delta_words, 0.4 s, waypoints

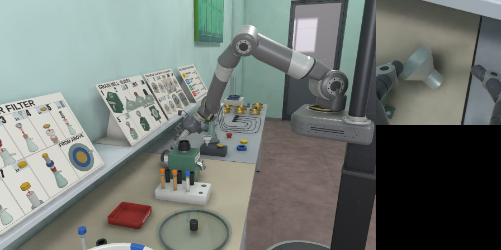R -76 488 1382, -68 73 6, 8 0 100, 108, tips 0 -67 176, 30 125 157, 0 64 178, -30 124 157. Camera 1397, -1 28 96, 100 2 0

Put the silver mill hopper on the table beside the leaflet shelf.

R right 10 down 21 away 5 tipnear 1 ccw 24 tipleft 4 close 1t500500500i500500500m500500500r500500500
